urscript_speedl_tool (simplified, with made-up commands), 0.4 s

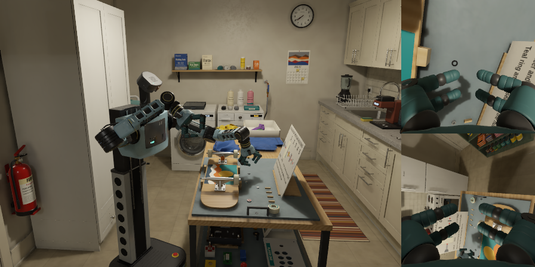R 0 346 1257, 70 61 -38, -67 74 -5, 30, tips 19 -23 109, 19 23 109, -19 23 109, -19 -23 109. L 303 657 1683, 32 93 18, 93 -35 14, 24, tips 19 20 109, 19 -20 109, -19 -20 109, -19 20 109. Base. Camera 738, 0 26 96, 100 1 0

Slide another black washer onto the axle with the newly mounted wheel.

right: speedl(in_tool([0.000, 0.000, 0.000, 0.00, 0.00, 0.00]), a=5)
right: rq_move(186)
right: set_thumb([0.000, 0.000, 0.000])
right: set_index([0.000, 0.000, 0.000])
right: set_middle([0.000, 0.000, 0.000])
right: set_ring([0.000, 0.000, 0.000])
left: speedl(in_tool([-0.017, -0.034, 0.056, 0.61, -0.12, -0.42]), a=5)
left: rq_move(200)
left: set_thumb([0.000, 0.000, 0.000])
left: set_index([0.000, 0.000, 0.000])
left: set_middle([0.000, 0.000, 0.000])
left: set_ring([0.000, 0.000, 0.000])
set_base([0.000, 0.000, 0.000])
